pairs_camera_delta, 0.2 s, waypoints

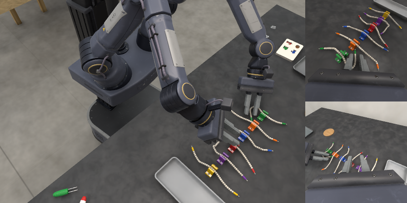R 229 99 715, 75 50 43, -22 81 -55, 24. L 353 36 915, -9 98 18, -99 -11 9, 19. Camera 793, -1 -57 -82

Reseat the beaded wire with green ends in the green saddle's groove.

R: position x=+0 y=+0 z=+0 | L: position x=+0 y=+0 z=+0 rotation rx=+0.0 ry=+0.0 rz=-0.1 grip=-19
